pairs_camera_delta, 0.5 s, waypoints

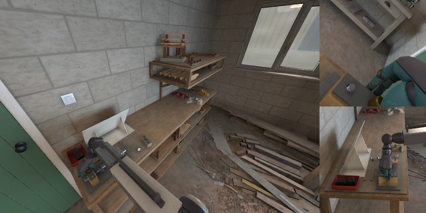R -475 449 767, -2 84 55, -66 40 -64, 42, tips 15 13 122, 24 71 123, 6 71 123, -8 28 64, -17 31 56. Base. Camera 1685, 0 -85 -53

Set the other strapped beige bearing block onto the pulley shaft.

position x=+1 y=-34 z=-21 rotation rx=-0.1 ry=+0.3 rz=-0.4 grip=+24 thumb thumb_x=+0 thumb_y=-10 thumb_z=-1 index index_x=+0 index_y=+16 index_z=+0 middle middle_x=+0 middle_y=+16 middle_z=+0 ring ring_x=-1 ring_y=+2 ring_z=+7 little little_x=+0 little_y=+0 little_z=+8 | base forward=+0 left=+0 turn_left=+0.0
